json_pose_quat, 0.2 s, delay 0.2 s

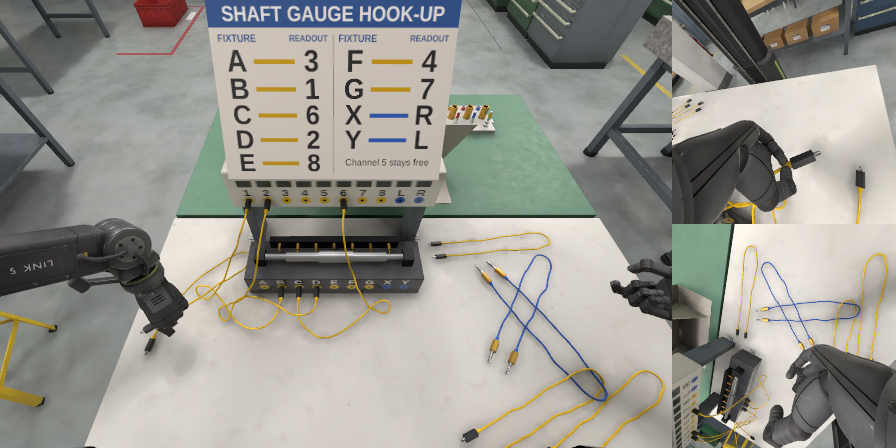R 358 -439 314, 36 92 -16, 1 -17 -99, 24, tips 13 14 90, 13 64 91, 5 37 62, -8 34 55, -18 33 50. L 350 334 149, 15 29 -94, 71 64 31, 0, tips 14 -32 91, 16 -45 92, 5 -38 52, -9 -36 47, -18 -35 43. Base. Head 0 53. Camera 127 -1 752, 61 0 -80, 0 -100 0
{"right": {"position": [0.358, -0.439, 0.314], "rotation": [0.634, -0.751, 0.114, -0.143], "gripper": 0.024, "thumb": [0.013, 0.014, 0.090], "index": [0.013, 0.064, 0.091], "middle": [0.005, 0.037, 0.062], "ring": [-0.008, 0.034, 0.055], "little": [-0.018, 0.033, 0.050]}, "left": {"position": [0.350, 0.334, 0.149], "rotation": [0.011, 0.393, 0.904, 0.167], "gripper": 0.000, "thumb": [0.014, -0.032, 0.091], "index": [0.016, -0.045, 0.092], "middle": [0.005, -0.038, 0.052], "ring": [-0.009, -0.036, 0.047], "little": [-0.018, -0.035, 0.043]}, "base": [0.000, 0.000, 0.000], "head": [-0.002, 0.919]}

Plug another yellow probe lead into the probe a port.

{"right": {"thumb": [0.013, 0.014, 0.091], "ring": [-0.008, 0.034, 0.056], "little": [-0.017, 0.033, 0.049]}, "left": {"position": [0.346, 0.300, 0.163], "rotation": [0.106, 0.529, 0.827, 0.155], "thumb": [0.015, -0.040, 0.087], "index": [0.017, -0.038, 0.088]}}
